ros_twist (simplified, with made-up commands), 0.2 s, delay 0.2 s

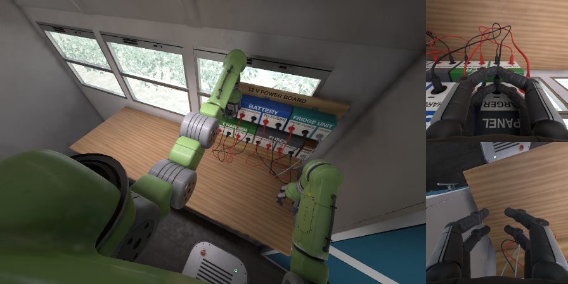R 413 -178 222, 1 0 -100, 24 97 0, 26, tips 19 -21 147, 18 21 147, -18 21 147, -18 -21 146. L 681 192 381, 4 0 -100, 3 100 0, 0, tips 18 4 144, 18 -5 145, -18 -9 145, -18 9 145. Base. Camera 102 31 860, 59 26 -76, 40 -92 0

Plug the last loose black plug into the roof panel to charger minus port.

right_twist: {linear: {x: 0.002, y: 0.001, z: -0.001}, angular: {x: 0.00, y: 0.00, z: 0.00}}
right_gripper: {position: 0.026}
right_thumb: {thumb_x: 0.000, thumb_y: 0.000, thumb_z: 0.000}
right_index: {index_x: 0.000, index_y: 0.000, index_z: 0.000}
right_middle: {middle_x: 0.000, middle_y: 0.000, middle_z: 0.000}
right_ring: {ring_x: 0.000, ring_y: 0.000, ring_z: 0.000}
left_twist: {linear: {x: -0.064, y: 0.000, z: 0.054}, angular: {x: 0.00, y: -0.04, z: 0.00}}
left_gripper: {position: 0.040}
left_thumb: {thumb_x: 0.000, thumb_y: 0.000, thumb_z: 0.000}
left_index: {index_x: 0.000, index_y: 0.000, index_z: 0.000}
left_middle: {middle_x: 0.000, middle_y: -0.018, middle_z: 0.002}
left_ring: {ring_x: 0.000, ring_y: 0.016, ring_z: 0.002}
cmd_vel: {linear: {x: 0.000, y: 0.000}, angular: {z: 0.00}}
